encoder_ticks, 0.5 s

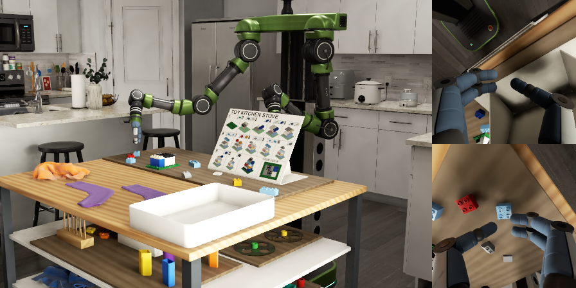R joints 33 36 67 40 -95 105, 625 -493 945, 0 0 -100, -67 -74 0, 20, tips 0 -19 129, 12 18 131, -12 18 131. L joints -26 -14 142 138 110 55, 342 168 994, 0 0 -100, 64 76 0, 20, tips 0 19 129, 12 -18 131, -12 -18 131. Torso joints 669. Base. Camera 2232 1605 1410, -71 -68 -18, -69 72 0
2426,2458,2809,2499,972,3243,20,0,-19,129,12,18,131,-12,18,131,1750,1887,3663,3622,3302,2674,20,0,19,129,12,-18,131,-12,-18,131,669,0,0,2048

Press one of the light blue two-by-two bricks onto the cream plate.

2427,2445,2782,2496,1005,3213,20,0,-19,130,12,18,131,-12,18,131,1750,1887,3663,3622,3302,2674,20,0,19,129,12,-19,131,-12,-18,131,669,0,0,2048
